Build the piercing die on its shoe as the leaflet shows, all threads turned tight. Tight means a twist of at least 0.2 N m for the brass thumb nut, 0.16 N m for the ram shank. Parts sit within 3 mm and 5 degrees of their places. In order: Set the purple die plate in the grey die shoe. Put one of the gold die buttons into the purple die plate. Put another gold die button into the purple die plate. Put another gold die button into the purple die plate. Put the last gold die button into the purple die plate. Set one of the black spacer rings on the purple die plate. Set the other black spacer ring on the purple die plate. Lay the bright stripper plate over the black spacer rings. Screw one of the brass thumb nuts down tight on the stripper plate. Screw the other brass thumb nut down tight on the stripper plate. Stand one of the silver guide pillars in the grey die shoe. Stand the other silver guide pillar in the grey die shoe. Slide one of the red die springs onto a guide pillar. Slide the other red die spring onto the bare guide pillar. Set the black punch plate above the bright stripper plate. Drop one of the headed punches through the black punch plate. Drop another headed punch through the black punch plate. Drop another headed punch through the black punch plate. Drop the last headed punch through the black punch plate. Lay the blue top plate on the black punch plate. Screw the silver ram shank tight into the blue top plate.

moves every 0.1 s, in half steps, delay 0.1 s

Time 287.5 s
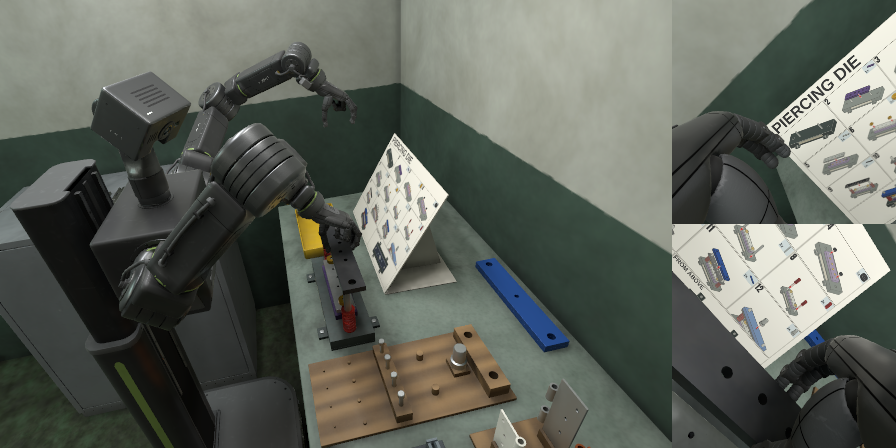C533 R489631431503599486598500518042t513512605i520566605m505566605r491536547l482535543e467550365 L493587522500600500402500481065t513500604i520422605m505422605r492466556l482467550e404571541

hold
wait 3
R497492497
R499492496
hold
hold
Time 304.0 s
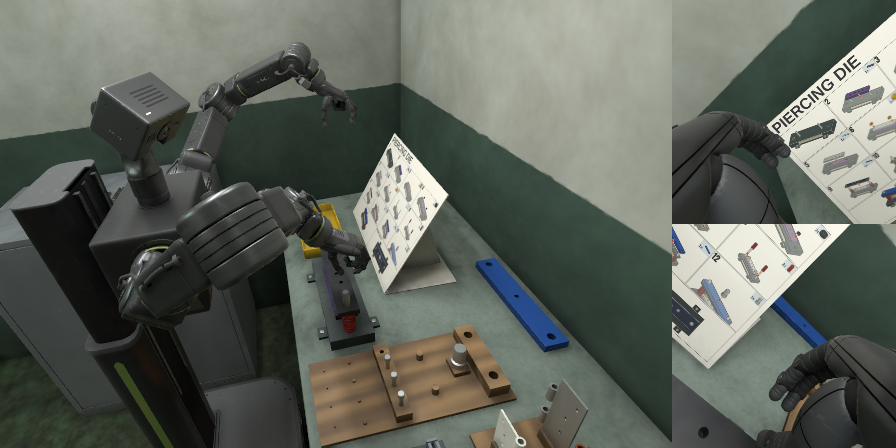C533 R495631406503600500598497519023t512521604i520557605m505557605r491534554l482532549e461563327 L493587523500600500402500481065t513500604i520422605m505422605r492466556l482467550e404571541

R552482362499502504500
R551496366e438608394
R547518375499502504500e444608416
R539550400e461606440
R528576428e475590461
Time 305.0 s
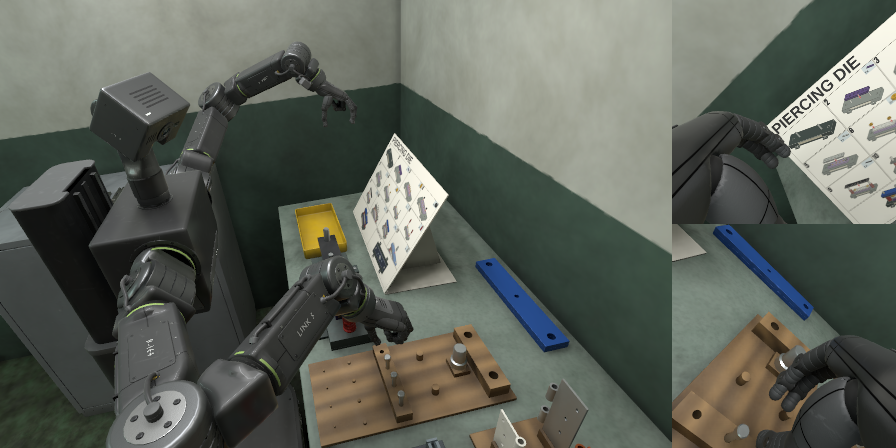C533 R509644372500600500598500518023t512521604i520557605m505557605r492534555l482532550e447595302 L493587522500600500402500481065t513500604i520422605m505422605r492466556l482467550e404571541

hold
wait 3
R499498502
hold
hold
hold
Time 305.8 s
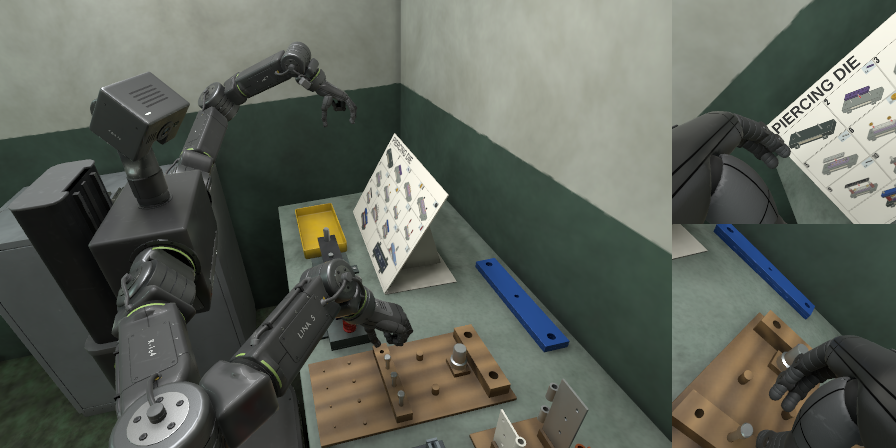C533 R509644372500600500598500518023t512521604i520557605m505557605r492534555l482532550e447595302 L493587522500600500402500481065t513500604i520422605m505422605r492466556l482467550e404571541

hold
R498522499
R499542498
R499558498
R499558498
R498542499
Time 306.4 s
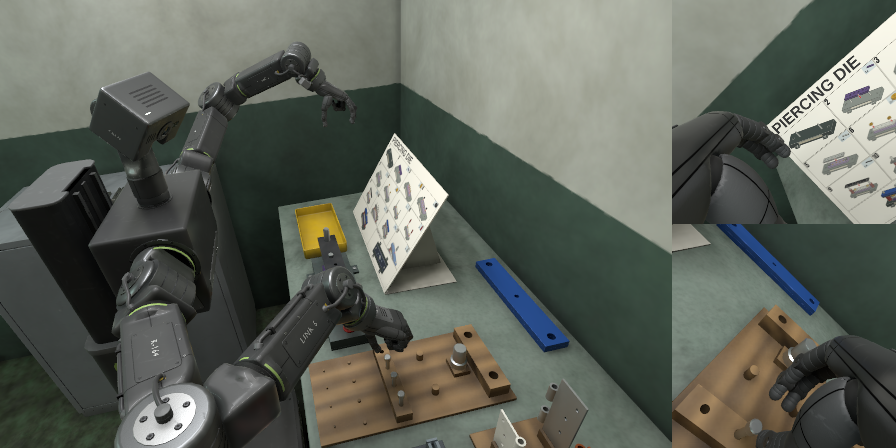C533 R509651372500600500598500518023t512521604i520557605m505557605r492534555l482532550e448597302 L493587522500600500402500481065t513500604i520422605m505422605r492466556l482467550e404571541

R498524499t500502500i500498500m500498500
R498510499t500505500i500496500m500495500
R498504499i500496500
Rt500504500i500496500m500495500
R498500501t500504500i500496500m500495500
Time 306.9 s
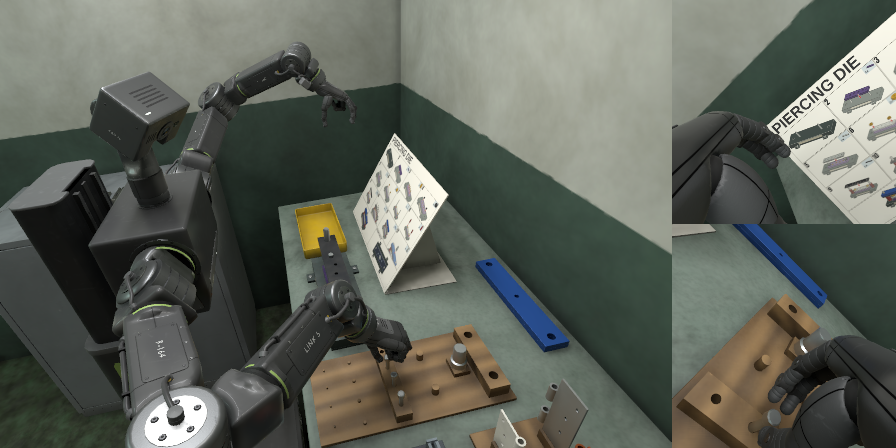C533 R509655372500600500598500518015t512526604i520554605m505552605r492534555l482532550e449598302 L493587522500600500402500481065t513500604i520422605m505422605r492466556l482467550e404571541

Rt500504500i500496500m500495500
Rt500504500i500495500m500495500
Rt500504500i500495500m500495500
Rt500499500i500495500m500501500
Rt500505499i499499500m500498499
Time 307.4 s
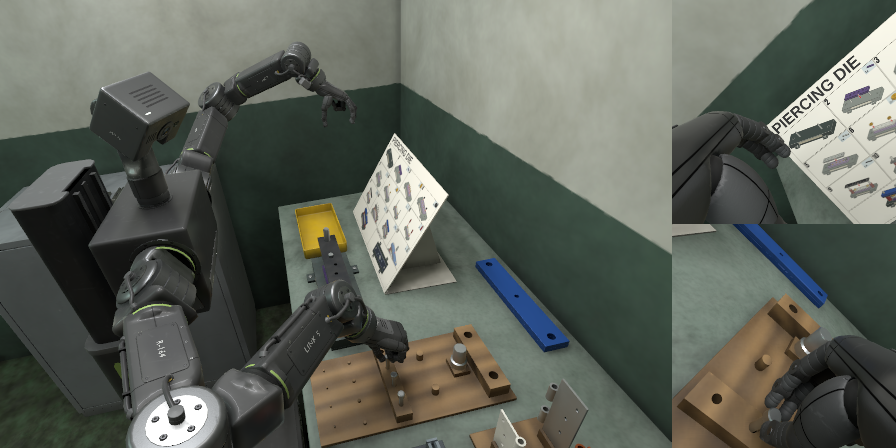C533 R509655372500600500598500518007t512528605i520548606m505547606r492534555l482532550e449597302 L493587522500600500402500481065t513500604i520422605m505422605r492466556l482467550e404571541

Rt501510497i499498499m500497498r500500499l500501499
Rm500496498r500500497l501500498
Ri499497498
R498498499t501509497i499495498m499494498l501500498
R498494499i499494498r500500498l501500498
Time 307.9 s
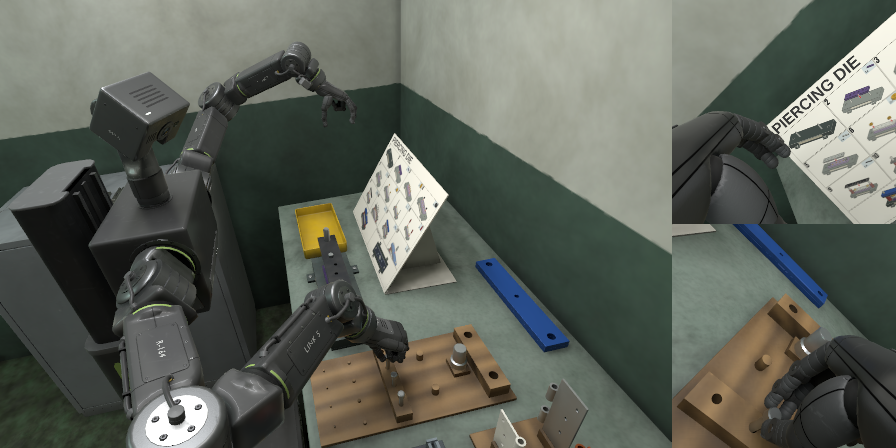C533 R509655372500600500598500518006t513530604i520549605m506547605r492534553l482533548e449597302 L493587522500600500402500481065t513500604i520422605m505422605r492466556l482467550e404571541

R498480499r500500498
R498458501t501509497m500495498r500500498l500500498
R498432507
R493410521m500496498r500500498l500500498
R486410547
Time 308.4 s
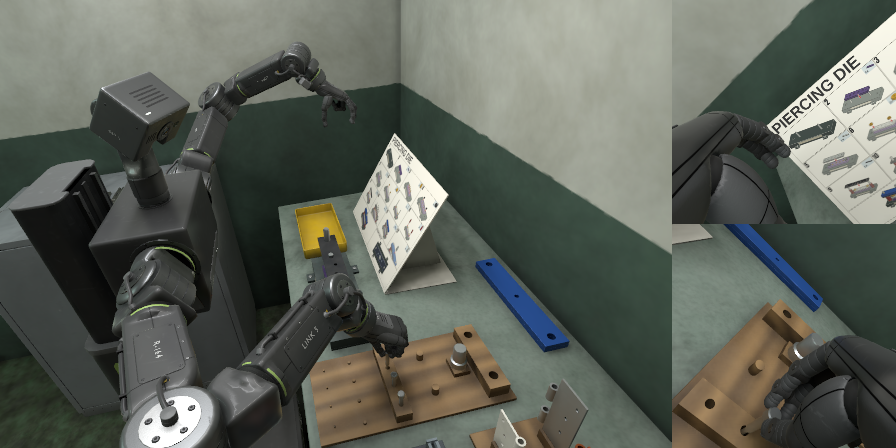C533 R509648372500600500598500518005t513530604i520548605m505546605r492534550l482533545e448596302 L493587522500600500402500481065t513500604i520422605m505422605r492466556l482467550e404571541

R475424583
R467446615t500511497i499494498r500501498l500501499
R461458633t500512496i498493497
R459466640500498500500m500495497e585404614
R457466640t501512496r500501499l500501499e569386631
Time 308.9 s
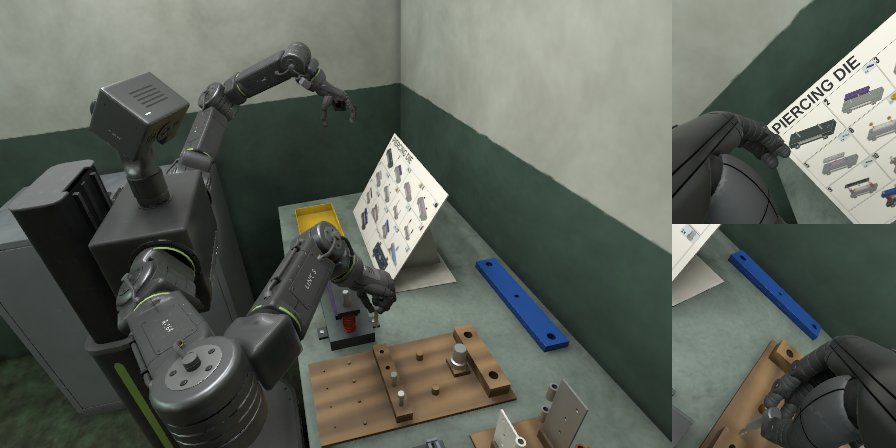C533 R504635392500600500598500518004t512530604i520548605m505546605r492535548l482534543e463582316 L493587522500600500402500481065t513500604i520422605m505422605r492466556l482467550e404571541

R457466640e549376644
R459468638e533388651
R460468635e522408651
R462468635e505418650
R465478615e500442631
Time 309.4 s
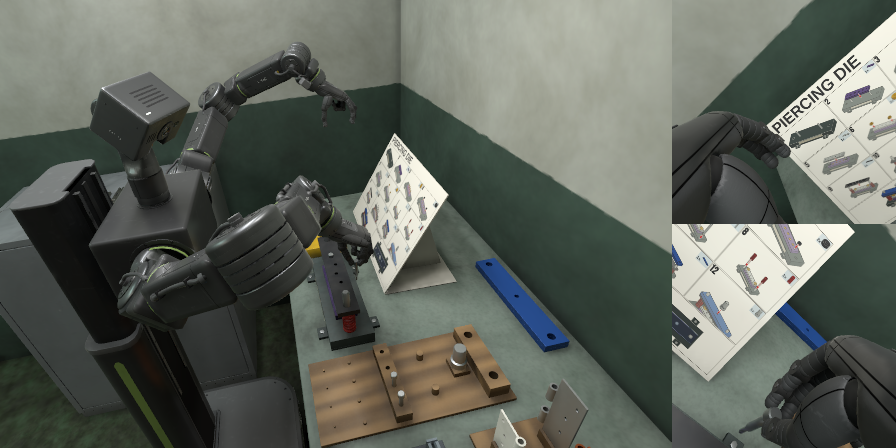C533 R496628421500600499598500519004t512530604i520548605m505546605r492535547l482534543e470559347 L493587522500600500402500481065t513500604i520422605m505422605r492466556l482467550e404571541

R473498584e501468597
R484512548
R491514521
R498508507
R498502501
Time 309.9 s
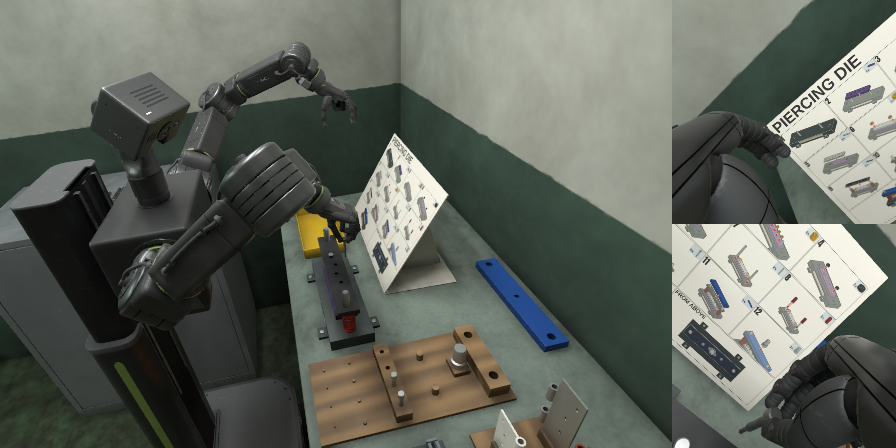C533 R491628435500600500598500519004t512530604i520548605m505546605r492535547l482535543e471555360 L493587522500600500402500481065t513500604i520422605m505422605r492466556l482467550e404571541

hold
R498500499
hold
hold
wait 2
R499498496
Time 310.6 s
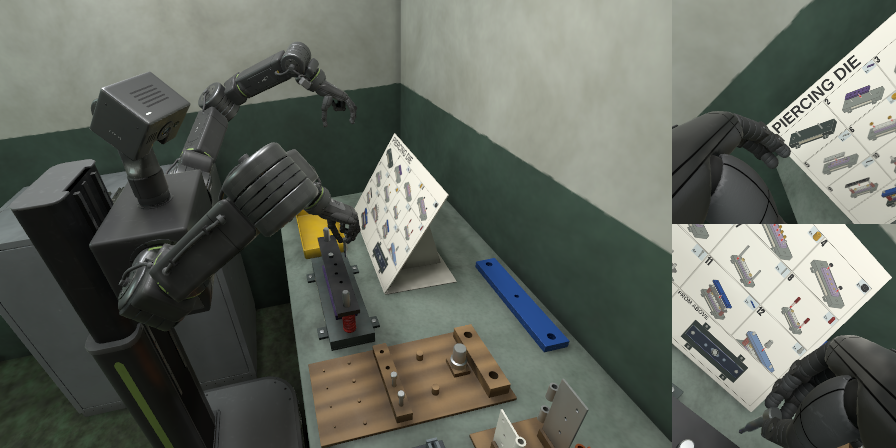C533 R491629436500600500598500519004t512530604i520548605m505546605r492535547l482535543e471555361 L493587522500600500402500481065t513500604i520422605m505422605r492466556l482467550e404571541

R498498494
hold
hold
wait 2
R484502496
R471506493498500499500
